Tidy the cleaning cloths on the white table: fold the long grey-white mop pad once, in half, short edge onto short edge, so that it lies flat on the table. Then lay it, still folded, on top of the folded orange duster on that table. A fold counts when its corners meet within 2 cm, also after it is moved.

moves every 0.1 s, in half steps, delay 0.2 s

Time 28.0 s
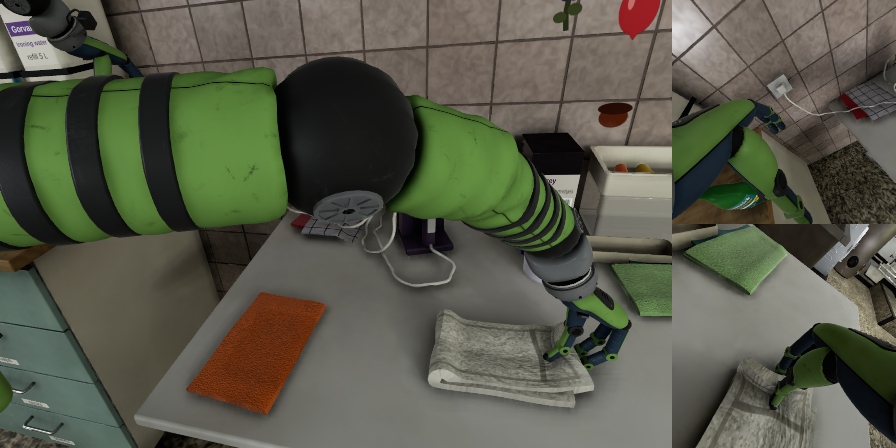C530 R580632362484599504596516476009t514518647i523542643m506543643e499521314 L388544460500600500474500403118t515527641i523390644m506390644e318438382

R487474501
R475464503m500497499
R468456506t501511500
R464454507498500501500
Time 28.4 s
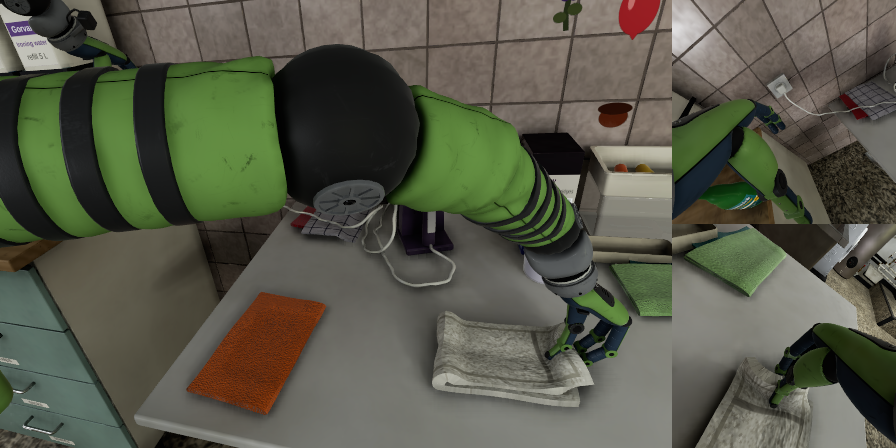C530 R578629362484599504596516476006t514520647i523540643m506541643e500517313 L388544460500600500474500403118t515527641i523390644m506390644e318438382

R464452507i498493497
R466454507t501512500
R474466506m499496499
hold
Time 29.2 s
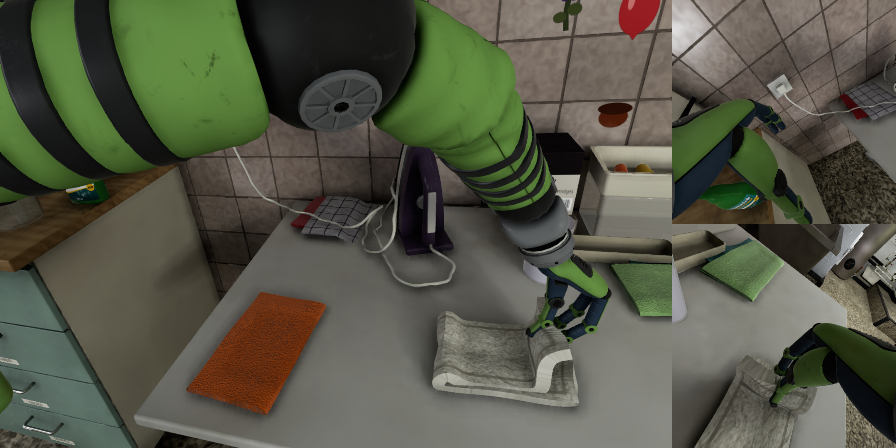C530 R571620364484599503596516475005t514520647i524540644m506541644e499505311 L388544460500600500474500403118t515527641i523390644m506390644e318438382

hold
hold
R474470504
R449444511500502500500
R429420517502502499500
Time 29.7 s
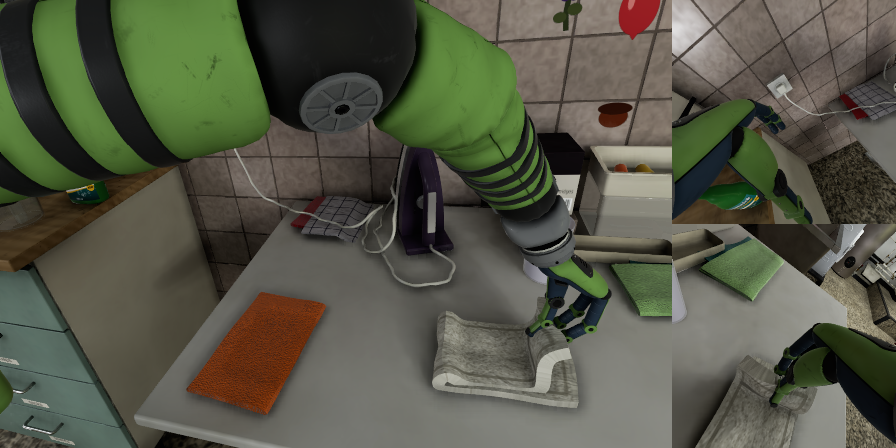C530 R571620364483599504595517475005t514520647i524540644m506541644e499505311 L388544460500600500474500403118t515527641i523390644m506390644e318438382

R421414518502504499500
R417416519
R414420522501504502500
R411426524
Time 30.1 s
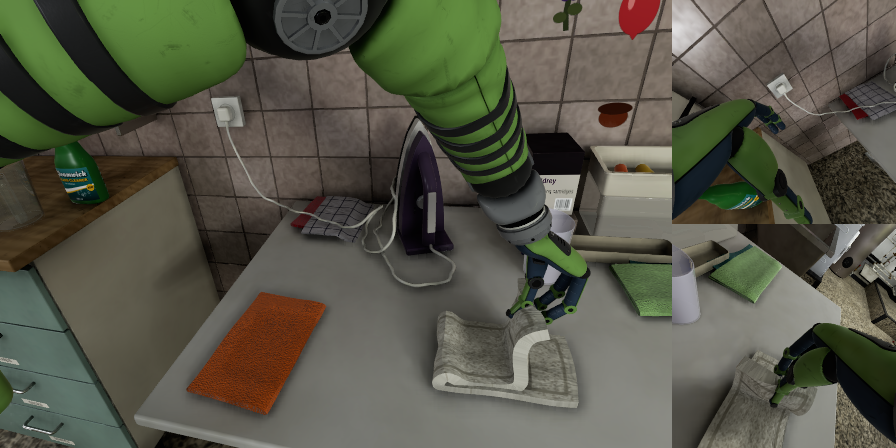C530 R560608367484599505595516474005t514520647i524540644m506541644e495489309 L388544460500600500474500403118t515527641i523390644m506390644e318438382

R409430524e471430498
R406434528501502502500e470436501
R409444526e473446502
R436480518500504504500
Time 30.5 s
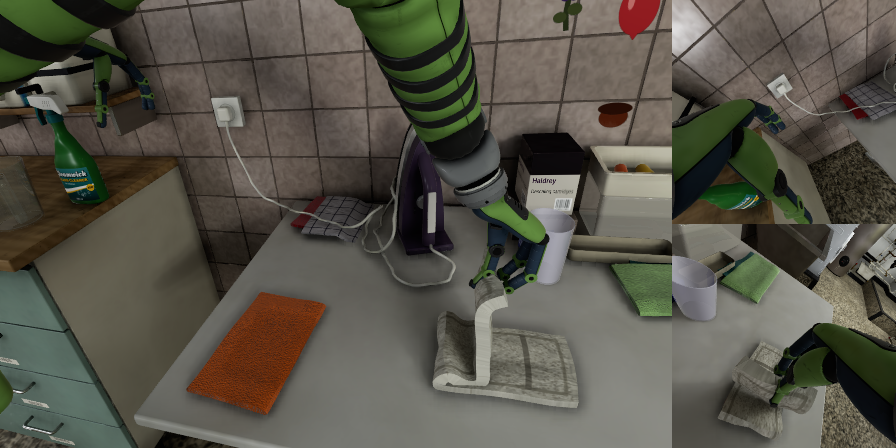C530 R546596371484599505595517472005t514520647i524540644m506541644e490476309 L388544460500600500474500403118t515527641i523390644m506390644e318438382

R472520506
R512554493500502506500
R539570485502500506500
R557572480502500506500
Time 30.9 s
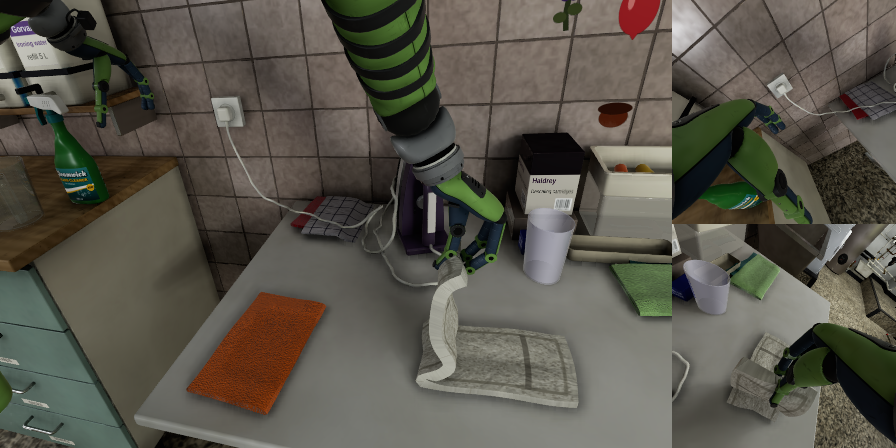C530 R537596373482598505594519471005t514520647i524540644m506541644e489475310 L388544460500600500474500403118t515527641i523390644m506390644e318438382

R562570476502500506500
R566568477502500506500
R568566476502500506500
R570564475
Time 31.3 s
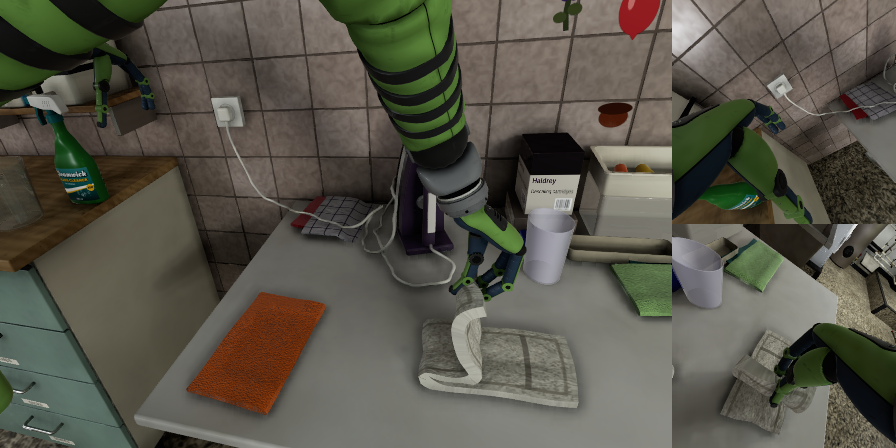C530 R546606371479597506593522471005t514520647i524540644m506541644e494486310 L388544460500600500474500403118t515527641i523390644m506390644e318438382

R568560476503500503500
R566554477
R562548478
R559542480
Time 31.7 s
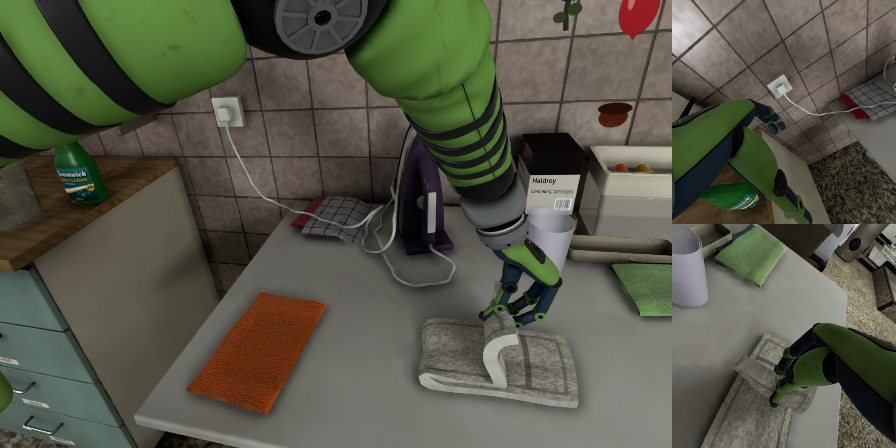C530 R559618367475597508592526471005t514520647i524540644m506541644e498500310 L388544460500600500474500403118t515527641i523390644m506390644e318438382

R552538480
R535526486
hold
hold
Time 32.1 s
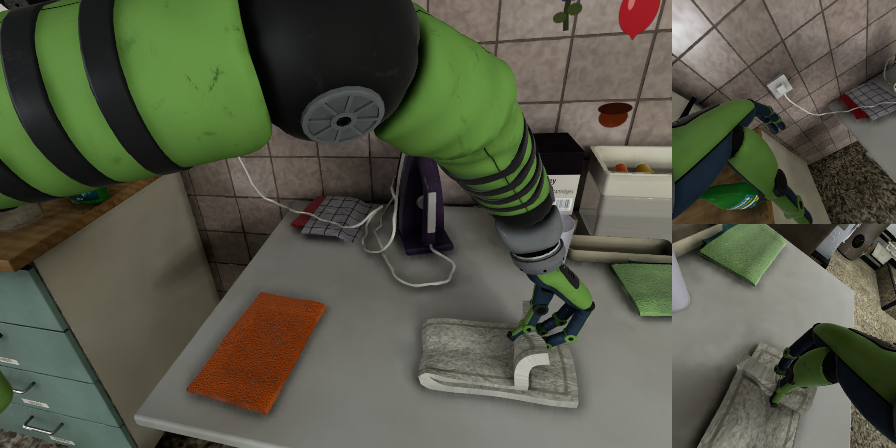C530 R567625364475597508592526471005t514520647i524540644m506541644e499510311 L388544460500600500474500403118t515527641i523390644m506390644e318438382

R499496498500500500500
hold
hold
hold
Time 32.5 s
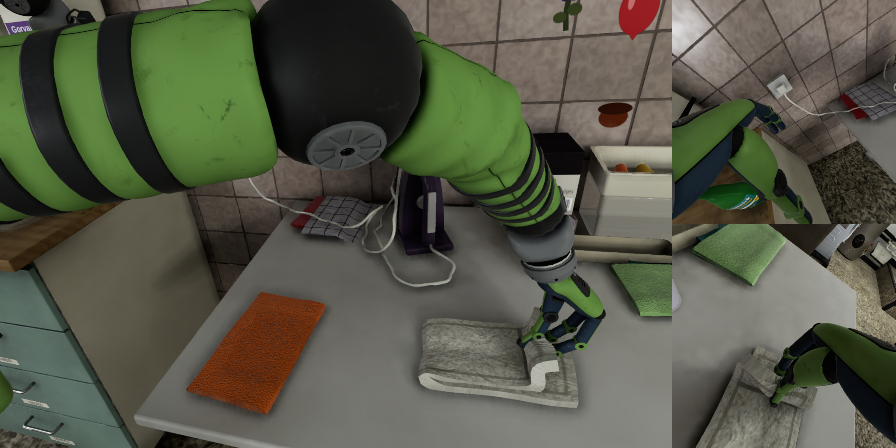C530 R569626364475597508592526471005t514520647i524540644m506541644e499511311 L388544460500600500474500403118t515527641i523390644m506390644e318438382

R500500496500502500500
R502502493500504500500
R504506488500506500500
R504506488500506500500
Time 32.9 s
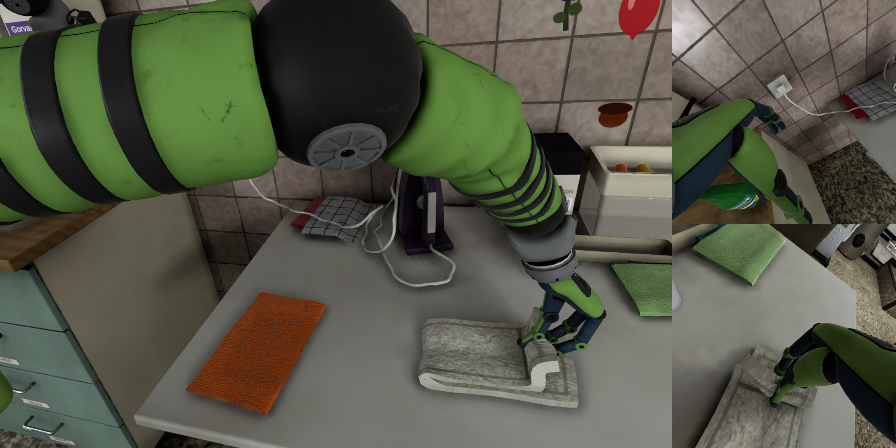C530 R569626363475597508592526471005t514520647i524540644m506541644e499511311 L388544460500600500474500403118t515527641i523390644m506390644e318438382

R502504489
hold
hold
hold
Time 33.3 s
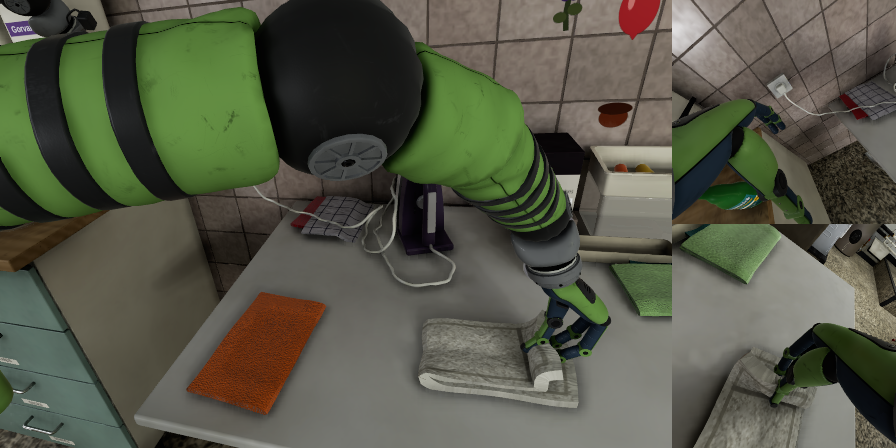C530 R570628362475597509591526468005t514520647i524540644m506541644e500513311 L388544460500600500474500403118t515527641i523390644m506390644e318438382

R498494494499502498500
R498494490499504498500
R499492485499506498500
R499494485500506500500
hold
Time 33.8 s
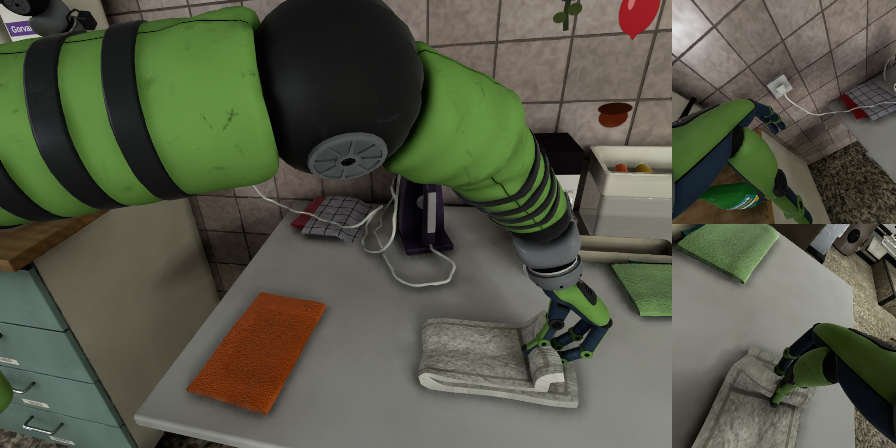C530 R570627360476597509591525466005t514520647i524540644m506541644e500512310 L388544460500600500474500403118t515527641i523390644m506390644e318438382

R498496494
hold
hold
R499498498t501509501i498498498m500500499
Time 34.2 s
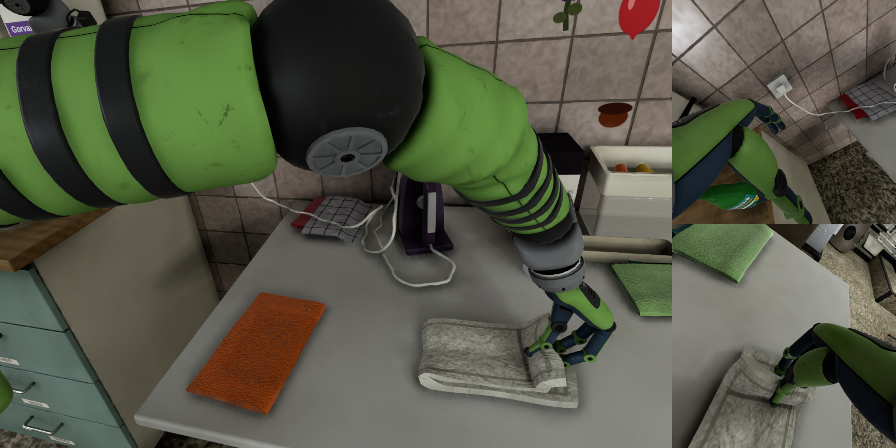C530 R570627359476597509590526465005t514520647i524540644m506541644e500511310 L388544460500600500474500403118t515527641i523390644m506390644e318438382

R501498497t501497500i502515501m501517501
R501498497502498499500t501483499i502534502m501535502
R503498497t501476497i500538500m500537500
Ri498528499m499524499
R503496497i498514498m499512498
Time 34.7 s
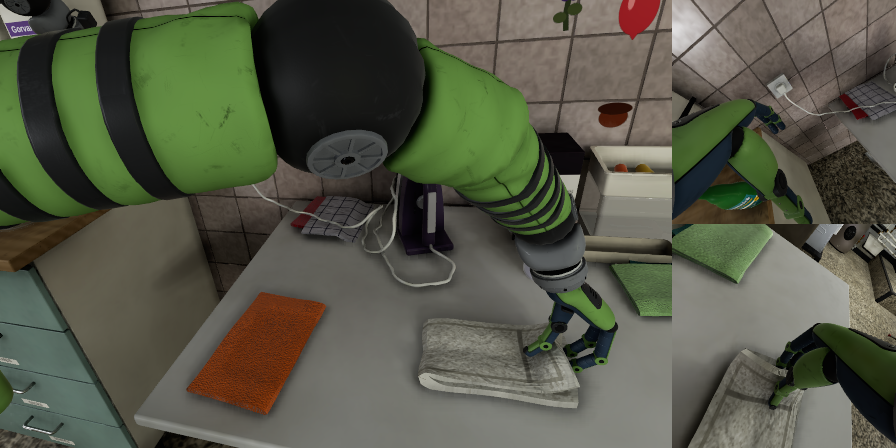C530 R570627359476597509590526465048t515507646i525570645m507572645e500512309 L388544460500600500474500403118t515527641i523390644m506390644e318438382

hold
R503494497499500498500
R511484496496498489500
R519468495491496478500e497472508
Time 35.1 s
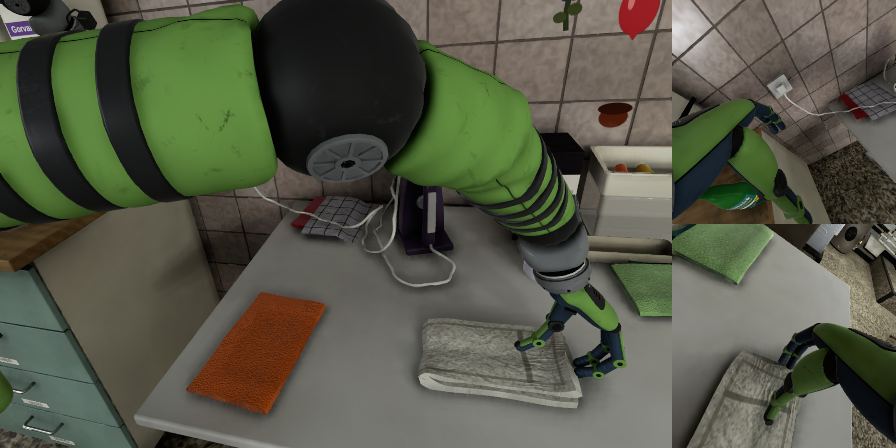C530 R571627359476597510590526466069t515499645i524583643m506584643e500512309 L388544460500600500474500403118t515527641i523390644m506390644e318438382

R516446496489494472500
R498430501490492469500
R460434513492494473500
R422450526492494479500
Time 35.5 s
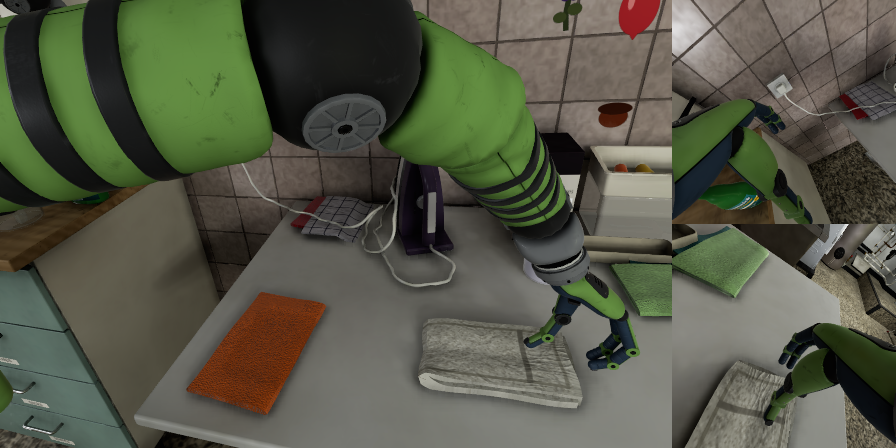C530 R574619358491600504594509468070t515499645i524584643m506584643e499504310 L388544460500600500474500403118t515527641i523390644m506390644e318438382

R392474537494496483500
R377494543494496485500e484452530
R368506547496498484500e487472533
R368512547496498484500e489486538
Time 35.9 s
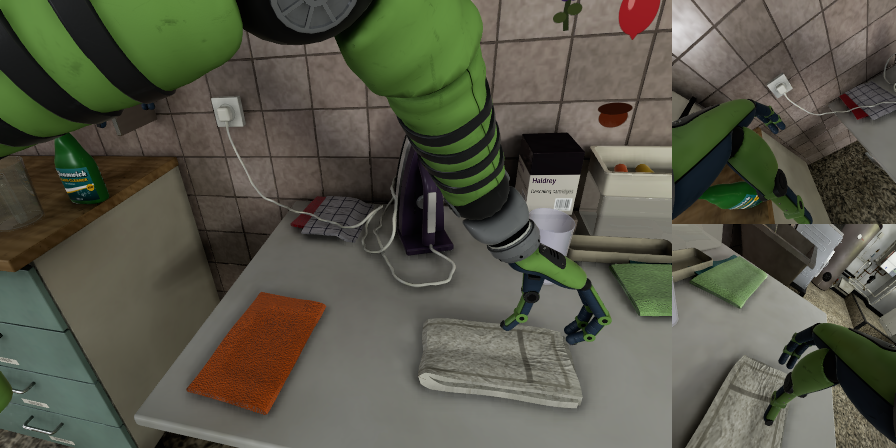C530 R561615363501600500595499470070t515499645i524584643m506584643e495491314 L388544460500600500474500403118t515527641i523390644m506390644e318438382

R371516548496498484500e492498546
R380522544495498487500e495512549
R410538533496498491500
R443554518
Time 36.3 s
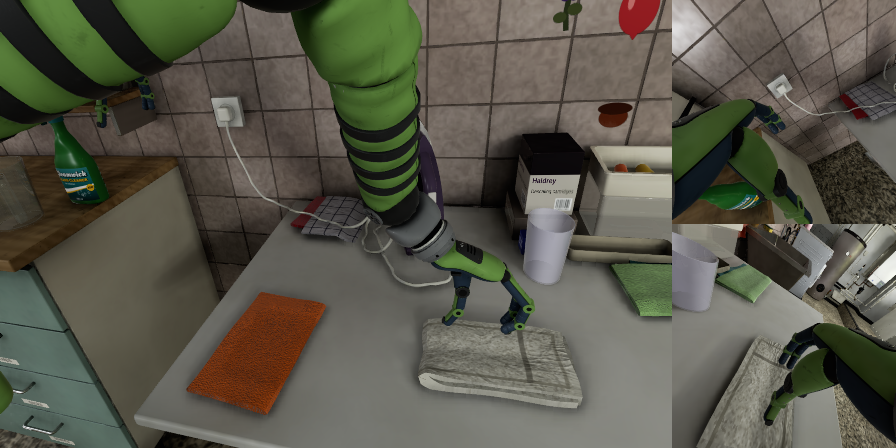C530 R538618372510599498595489471070t515499645i524584643m506584643e494489321 L388544460500600500474500403118t515527641i523390644m506390644e318438382

R473562508
R488560502
R494542500
hold
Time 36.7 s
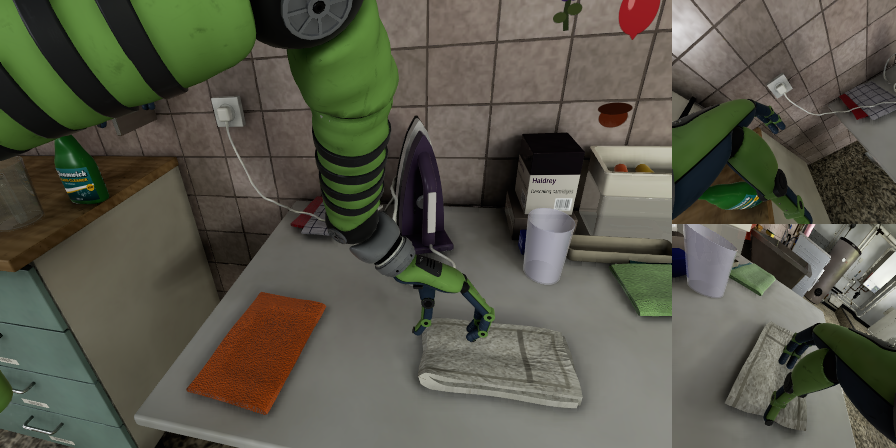C530 R533627373512599497595488472070t515499645i524584643m506584643e495497326 L388544460500600500474500403118t515527641i523390644m506390644e318438382

hold
hold
hold
hold
R499498498
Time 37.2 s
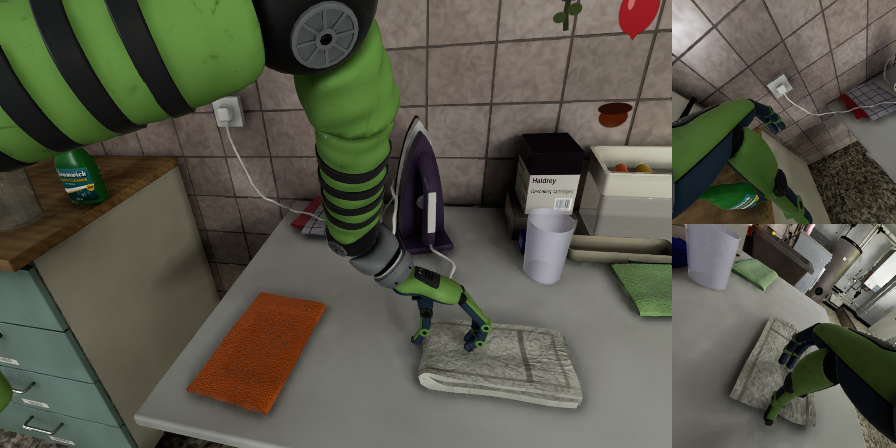C530 R533630373512599497595488472070t515499645i524584643m506584643e495500326 L388544460500600500474500403118t515527641i523390644m506390644e318438382

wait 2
R487498499499500498500
R475498501
R475498501
hold
R494498500498500501500
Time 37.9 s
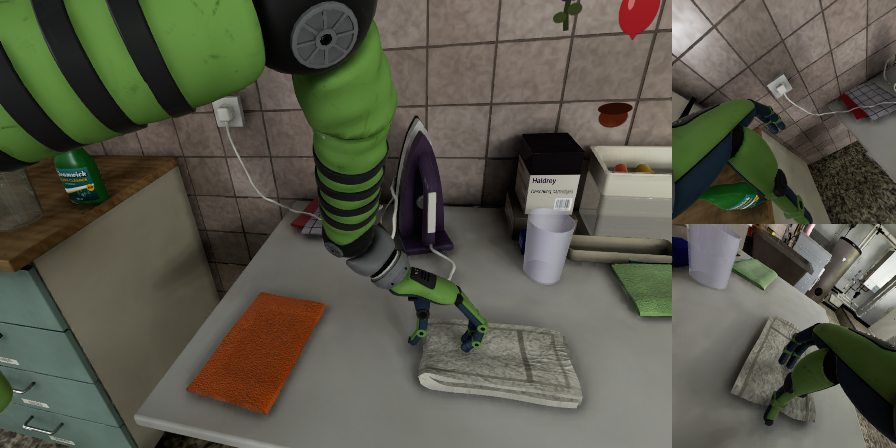C530 R531630374512599497595487472070t515499645i524584643m506584643e495500327 L388544460500600500474500403118t515527641i523390644m506390644e318438382

R497498499
Re502506495
hold
hold
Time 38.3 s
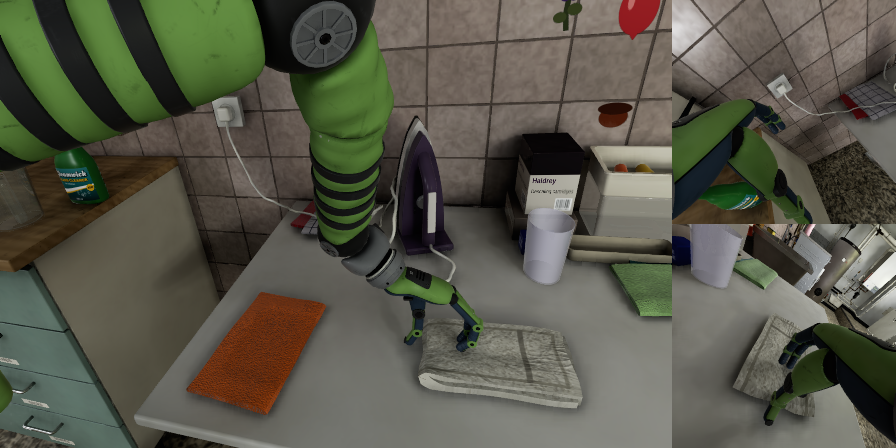C530 R530630374512599496595487472070t515499645i524584643m506584643e495500328 L388544460500600500474500403118t515527641i523390644m506390644e318438382

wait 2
R497498499
R496502501502500499500
R496506501
R496510501
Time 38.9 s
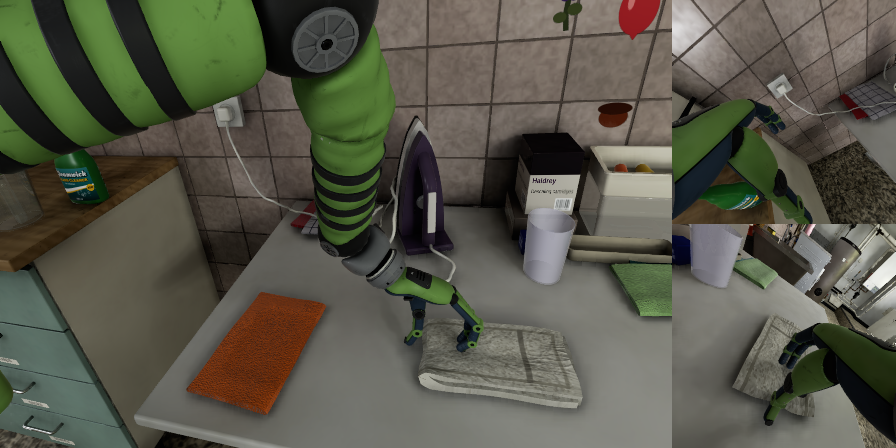C530 R530631374512599496595487472070t515499645i524584643m506584643e495500327 L388544460500600500474500403118t515527641i523390644m506390644e318438382

R497512499
R497512499
R499512498
R499512498
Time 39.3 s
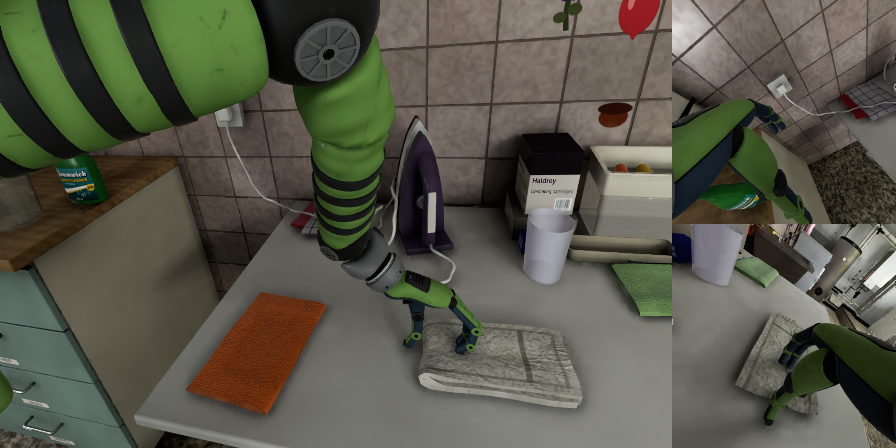C530 R530633374512599497595487472070t515499645i524584643m506584643e495502327 L388544460500600500474500403118t515527641i523390644m506390644e318438382

R497498499
R497496499
hold
hold
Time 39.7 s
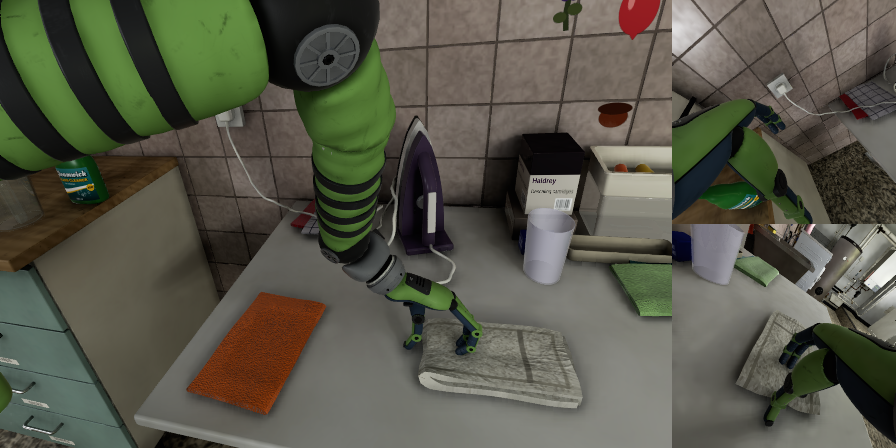C530 R530633374512599497595488472070t515498645i524584643m506584643e495502327 L388544460500600500474500403118t515527641i523390644m506390644e318438382

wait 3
Rt500505501i500495501m500495501
hold
Rt500505501i500495500m500495500
Rt500505501i500494500m500494500
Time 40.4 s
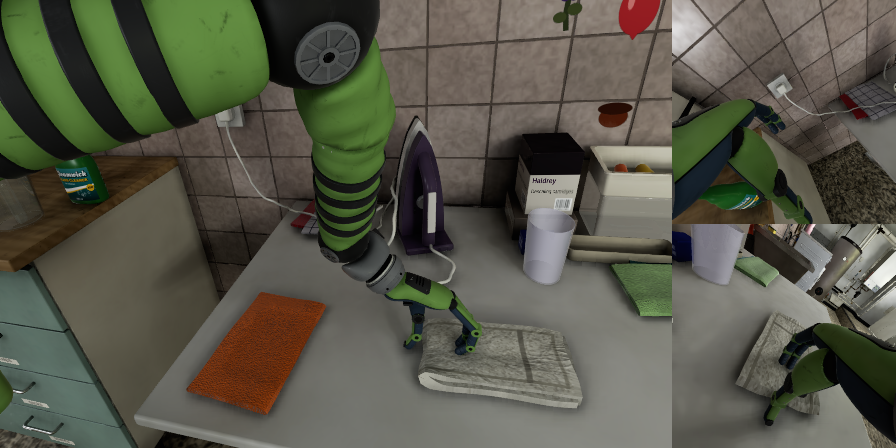C530 R530633374512599497595488472065t515500645i524580644m506580644e495502328 L388544460500600500474500403118t515527641i523390644m506390644e318438382

Rt500505501i500494500m500494500
Rt500505501m500495500
Rt500505501i500494500m500494500
Rt500505501i500494500m500494500
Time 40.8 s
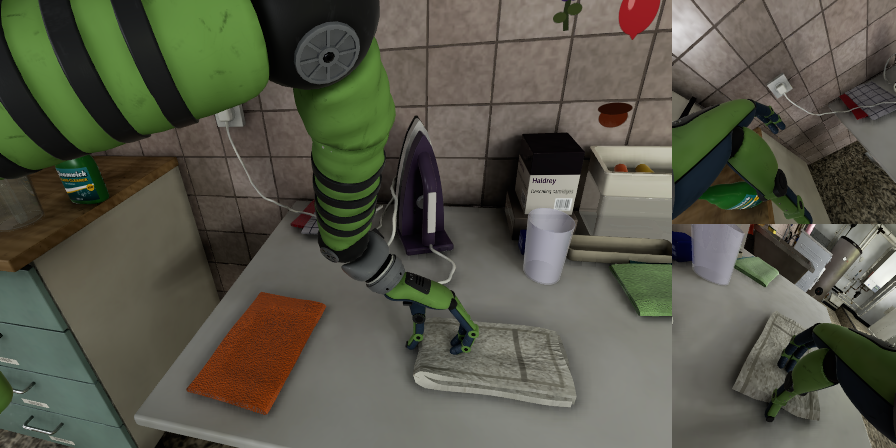C530 R530633374512599497595488472055t515503645i524574644m506574644e495502328 L388544460500600500474500403118t515527641i523390644m506390644e318438382

Ri500494500m500494500
Rt500505501i500494500m500494500
Rt500504500i500494499m500494499
R497502499t500504500i500494499m500494499
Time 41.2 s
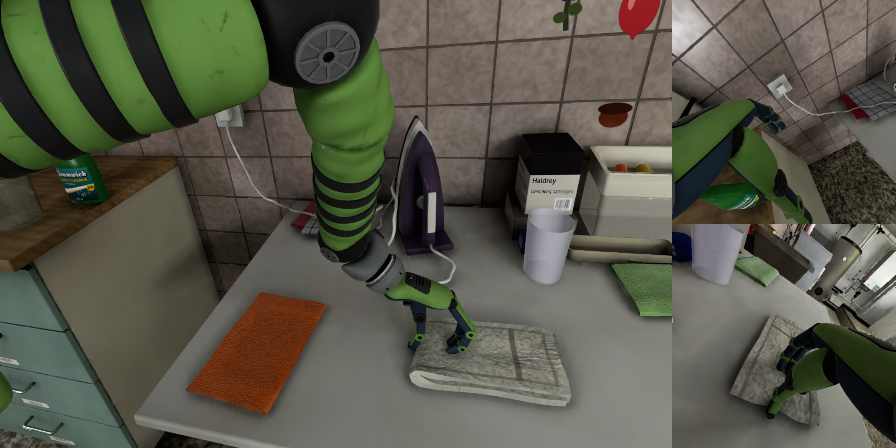C530 R530633374512599497595488472046t515506646i524567644m506567644e495502328 L388544460500600500474500403118t515527641i523390644m506390644e318438382

Rt500504500i500494500m500495500
Rt500505500m500495500
Rt500505500i499495500m500495500
R499502498t500505501i499494500m500495500
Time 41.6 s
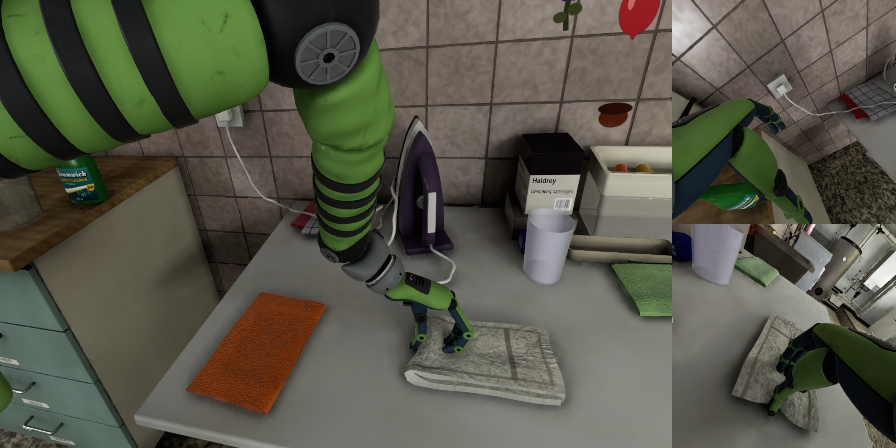C530 R530633374512599497595487472035t515511646i524561644m506561644e495502328 L388544460500600500474500403118t515527641i523390644m506390644e318438382

Rt500505501i500494500m500495500
Rt501500500i500494500m500495500
Ri500496499m500494499
Rt501502500m500499499
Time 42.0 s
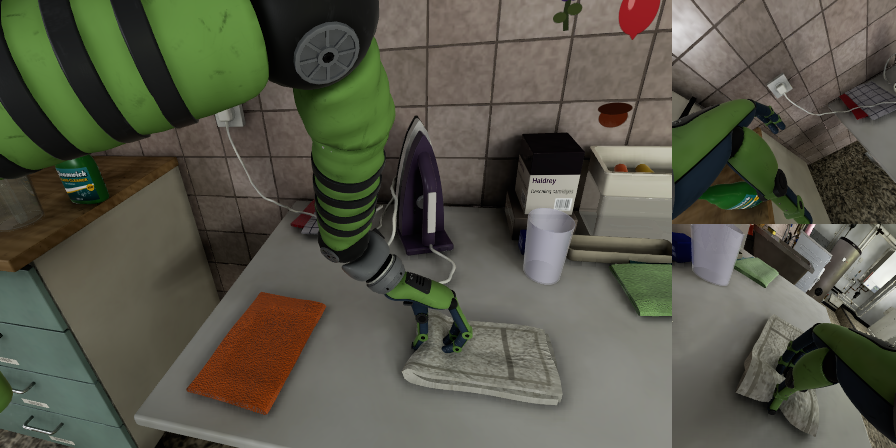C530 R530633374512599497595487472032t514511646i524557645m506558644e495502328 L388544460500600500474500403118t515527641i523390644m506390644e318438382

Rt500506501i499495498m500498499
Rt500510502i499494498m500498499
Rt500512502i499493498m500497499
Rt501511501
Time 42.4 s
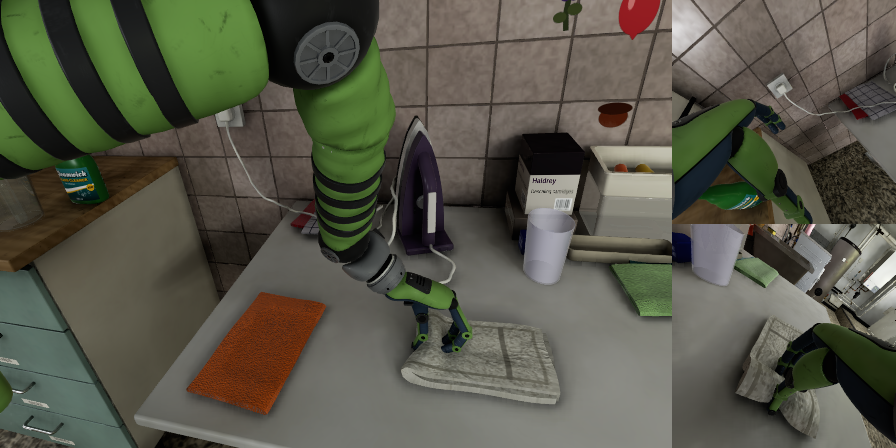C530 R530633374512599497595487472029t514511646i523554644m506557643e495502328 L388544460500600500474500403118t515527641i523390644m506390644e318438382

R497502497
Rm500498500
Rt501509501i499496499m500497500
hold
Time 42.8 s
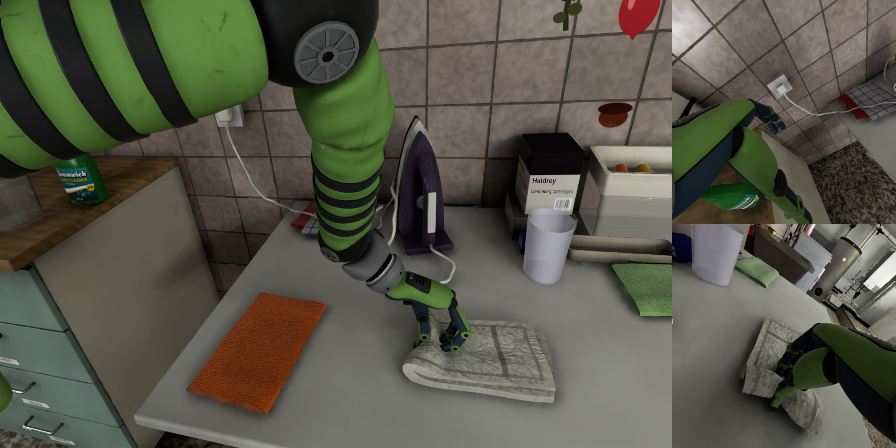C530 R530633374512599497595487472021t515516647i523550643m506555643e495502328 L388544460500600500474500403118t515527641i523390644m506390644e318438382

Ri499496499m500497500
Rt501508501m500497500
hold
Ri500496499
hold
R492500497t500507500i500497499
R476482492501492502500t500506500
R456462487501484502500t500505500i499498499
R437450481501474502500m500498500
R423448478501470502500t500503500i500498500m500498500
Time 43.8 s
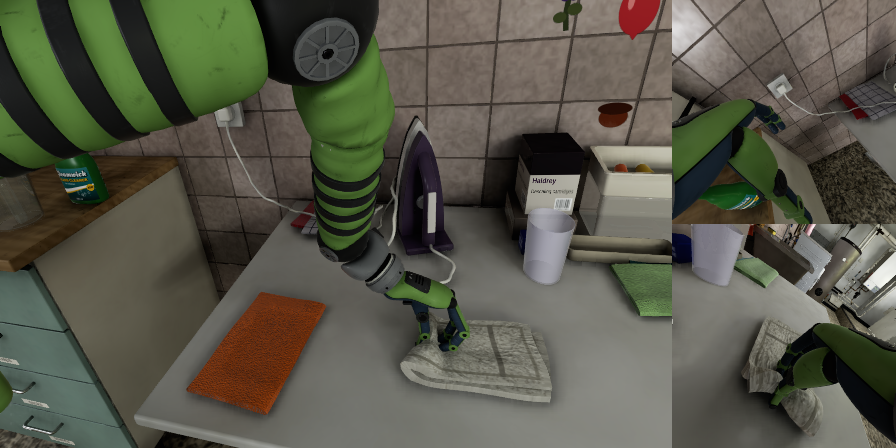C530 R529631373512599497596488474016t515519647i523549643m506552643e495499327 L388544460500600500474500403118t515527641i523390644m506390644e318438382

R408452473500468500500e490444474
R406458474500470500500e491454476
R430470480i500497500m500498500
R462484489500490500500t500503500
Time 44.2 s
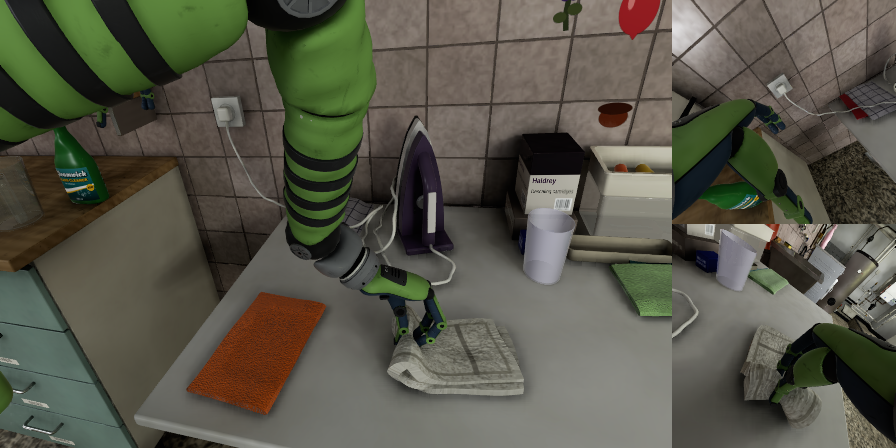C530 R516624370512599499599488490013t515521647i523548643m506551643e493489322 L388544460500600500474500403118t515527641i523390644m506390644e318438382

hold
Ri499497499m500498500
Rt500504500
hold
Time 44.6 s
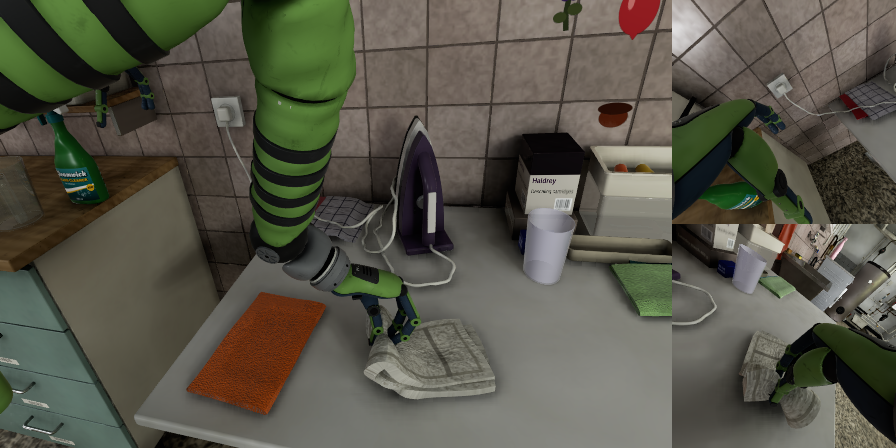C530 R509621368512599500599488497012t515521647i523547644m506550643e493487322 L388544460500600500474500403118t515527641i523390644m506390644e318438382

R499496498
Rm500498499
R483494494500496500500
R447490484498486501500
R413488474498480501500
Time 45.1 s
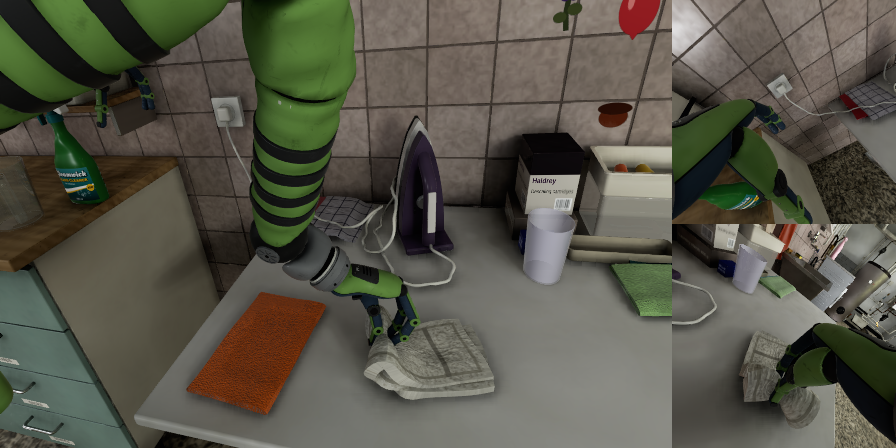C530 R510621368512599500599488497012t515521647i523547643m506549643e493487321 L388544460500600500474500403118t515527641i523390644m506390644e318438382

R389490468500476500500e501500497
R382494466501480502500e504512500
R380496467500488506500e506518504
R381496469499498509500i500497499
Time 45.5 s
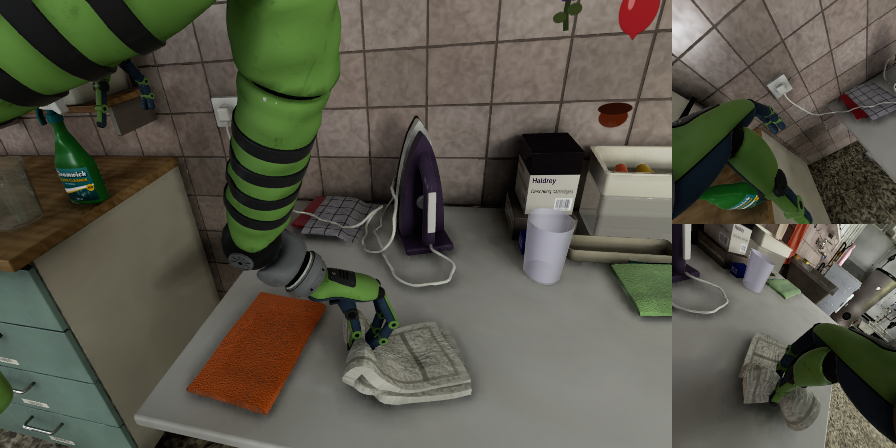C530 R496620364512599501599488508012t515521647i523547644m506549643e493486321 L388544460500600500474500403118t515527641i523390644m506390644e318438382

R382496471496512512500
R385496474493524509500
R389498479490536502500e501560568
R390496480487540494500e493580588
